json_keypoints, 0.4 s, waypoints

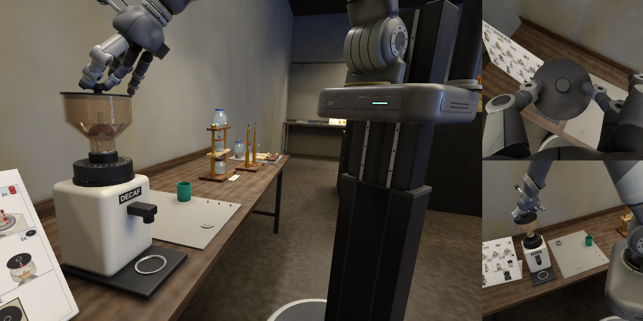R 663 -247 434, 57 -31 -76, -45 -89 3, 72, tips 0 -48 176, 30 119 162, 0 47 178, -30 117 163. Base. Camera 712 381 388, -54 -81 -21, -84 55 3
{"arm": {"points": [594.6, -209.9, 524.6, 684.0, -206.4, 432.3, 642.4, -288.6, 434.9], "thumb": [0.0, -48.5, 175.6], "index": [30.3, 118.7, 161.6], "middle": [0.0, 47.0, 177.7], "ring": [-30.3, 117.2, 163.5]}, "base": [0.0, 0.0, 0.000]}

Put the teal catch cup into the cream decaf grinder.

{"arm": {"points": [594.2, -210.8, 547.4, 684.4, -205.7, 455.1, 641.2, -290.9, 457.7], "thumb": [0.0, -50.8, 175.3], "index": [30.3, 124.8, 157.4], "middle": [0.0, 48.2, 177.4], "ring": [-30.3, 124.9, 156.5]}, "base": [0.1, 0.0, 0.000]}
